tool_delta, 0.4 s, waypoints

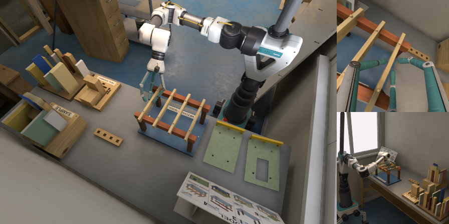R -128 724 519, -26 78 -57, -89 3 45, 33, tips 0 -23 200, 20 11 199, -20 11 200. Base. Camera 927, -4 85 52, 100 5 0

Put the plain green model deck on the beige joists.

R509459446506493484501t500500500i501501500m499501500 B500500500
